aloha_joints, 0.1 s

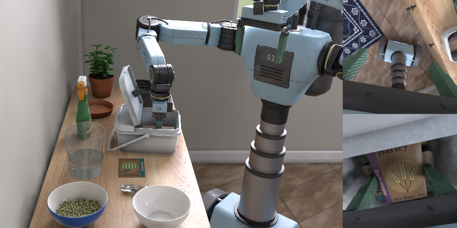R joints 96 51 -110 108 -91 74 -73, 425 -247 54, -1 0 -100, -76 -65 1, 81. L joints 131 20 -100 80 127 -102 60, 422 86 406, 0 0 -100, 0 -100 0, 110. Torso joints 235. Camera 1393 537 678, -73 -55 -41, -62 78 6
[2.290, 0.356, -1.739, 1.395, 2.219, -1.779, 1.053, 1.00, 1.670, 0.883, -1.924, 1.884, -1.587, 1.296, -1.282, 0.74, 0.235]

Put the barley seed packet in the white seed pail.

[2.290, 0.356, -1.740, 1.395, 2.219, -1.778, 1.053, 1.00, 1.670, 0.884, -1.924, 1.887, -1.588, 1.296, -1.279, 0.93, 0.235]
